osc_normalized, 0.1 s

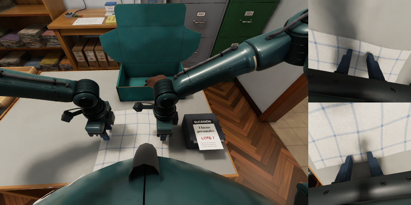R 356 -49 31, -1 -1 -100, 100 -5 -1, 34. L 369 162 29, 0 0 -100, 100 -4 0, 34. Base. Head -3 49. Camera 107 -4 490, 66 -3 -75, -5 -100 0

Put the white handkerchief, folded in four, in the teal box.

[0.007, -0.002, -0.016, 0.000, 0.000, 0.000, 0.38, -0.003, 0.001, -0.016, 0.000, 0.000, 0.000, 0.38, 0.000, 0.000, 0.000, 0.000, 0.000]
